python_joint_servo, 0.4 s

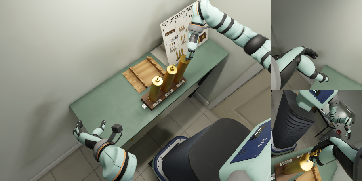R joints 59 45 -30 81 153 -132 -27, 473 -188 265, -3 4 -100, -51 86 4, 10, tips 16 27 104, 22 48 106, 7 51 105. L joints 8 59 9 135 59 -93 134, 468 350 322, 63 -44 -64, -58 -82 0, 66, tips 13 0 105, 20 -79 106, 5 -79 105. Torso joints 282. Base. Camera 265 337 866, 34 -31 -89, -65 -76 2
right.servo_j([1.028, 0.792, -0.519, 1.418, 2.668, -2.302, -0.469])
right.gripper.move(0.010)
right.move_thumb(0.016, 0.027, 0.104)
right.move_index(0.022, 0.048, 0.106)
right.move_middle(0.007, 0.051, 0.105)
left.servo_j([0.147, 1.029, 0.163, 2.357, 1.032, -1.618, 2.345])
left.gripper.move(0.066)
left.move_thumb(0.013, 0.000, 0.105)
left.move_index(0.020, -0.079, 0.106)
left.move_middle(0.005, -0.079, 0.105)
torso.move(0.282)
base.move(0.000, 0.000, 0.000)

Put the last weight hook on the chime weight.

right.servo_j([1.057, 0.779, -0.553, 1.313, 2.711, -2.342, -0.493])
right.gripper.move(0.000)
right.move_thumb(0.016, 0.052, 0.093)
right.move_index(0.018, 0.036, 0.100)
right.move_middle(0.005, 0.037, 0.098)
left.move_thumb(0.012, 0.000, 0.105)
